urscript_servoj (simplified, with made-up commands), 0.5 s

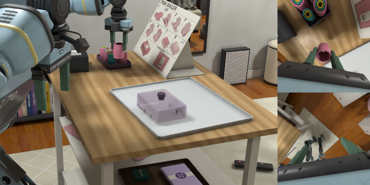R joints 138 53 -64 124 -59 115 -100, 360 -239 288, 0 0 -100, 0 -100 0, 110. L joints 121 120 -78 108 94 -100 72, 226 646 138, 0 0 -100, 99 -11 0, 43. Torso joints 328. Base. Camera 806 -1110 698, -25 89 -38, 96 28 2
right: servoj([2.4107, 0.9309, -1.1234, 2.1599, -1.0214, 2.0022, -1.7508])
right: rq_move(0)
left: servoj([2.1151, 2.0987, -1.3640, 1.8860, 1.6396, -1.7424, 1.2577])
left: rq_move(155)
set_torso([0.328])
set_base([0.000, 0.000, 0.0000])

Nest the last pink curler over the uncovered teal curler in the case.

left: servoj([2.0658, 2.1405, -1.3637, 1.5696, 1.6052, -1.7136, 0.8995])
left: rq_move(161)
set_base([0.000, 0.000, 0.0001])
